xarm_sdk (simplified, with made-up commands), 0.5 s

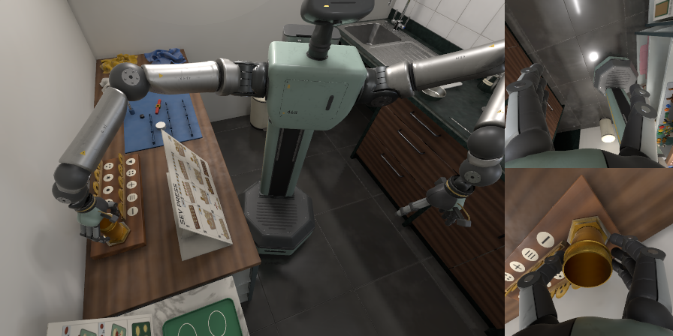R 481 -672 895, 0 1 -100, 97 -24 0, 70, tips 0 -45 145, 23 39 147, 0 43 147, -23 39 146. L 435 372 1015, 0 0 -100, 0 -100 0, 126, tips 0 76 145, 23 -74 147, 0 -74 147, -23 -74 147. Base. Camera 822 -192 1706, -61 1 -79, -4 100 4
right.set_servo_cartesian([481.1, -671.6, 895.0, -179.8, -0.4, 76.1])
right.set_gripper_position(472)
right.move_thumb(0.0, -45.2, 145.0)
right.move_index(23.0, 39.2, 146.6)
right.move_middle(0.0, 42.5, 146.6)
right.move_ring(-23.0, 39.2, 146.2)
left.set_servo_cartesian([434.8, 371.7, 1014.9, -180.0, 0.1, 0.0])
left.set_gripper_position(850)
left.move_thumb(0.0, 75.7, 144.9)
left.move_index(23.0, -74.1, 146.5)
left.move_middle(0.0, -74.1, 146.5)
left.move_ring(-23.0, -74.1, 146.5)
base.move(0.0, 0.0, 0.0)

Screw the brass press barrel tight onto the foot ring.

right.set_servo_cartesian([481.2, -670.8, 894.2, -180.2, -0.7, 135.6])
right.set_gripper_position(456)
right.move_thumb(0.0, -43.9, 144.5)
right.move_index(23.0, 41.2, 146.5)
right.move_middle(0.0, 42.2, 146.3)
right.move_ring(-23.0, 41.0, 146.2)
left.set_servo_cartesian([434.7, 371.8, 1015.0, -179.9, 0.1, 0.0])
